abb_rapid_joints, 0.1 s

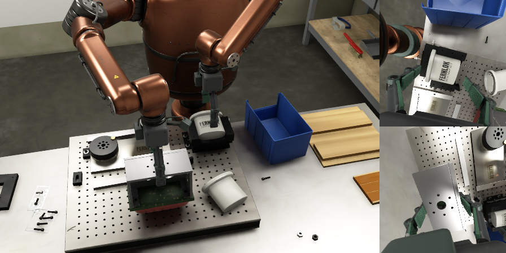R joints 106 51 -113 56 -55 80 -72, 692 -250 188, 0 0 -100, -100 0 0, 89. L joints 130 31 -123 102 -47 50 -26, 430 -34 132, 0 1 -100, 100 -3 0, 122. Torso joints 471. Camera 1491 -318 1061, -73 15 -67, 21 98 -1
T_ROB_R: MoveAbsJ [106.5,50.6,-112.7,55.6,-55.2,80.0,-72.5], vmax, fine, tool0;
T_ROB_R: g_MoveTo 89.3;
T_ROB_L: MoveAbsJ [129.7,31.3,-122.7,101.9,-47.3,49.8,-26.5], vmax, fine, tool0;
T_ROB_L: g_MoveTo 122.0;
Set_torso [470.7];

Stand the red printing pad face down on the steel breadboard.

T_ROB_R: MoveAbsJ [106.7,50.6,-112.7,55.7,-55.2,80.4,-72.4], vmax, fine, tool0;
T_ROB_R: g_MoveTo 75.0;
T_ROB_L: MoveAbsJ [129.9,31.3,-122.7,102.2,-47.4,49.6,-26.2], vmax, fine, tool0;
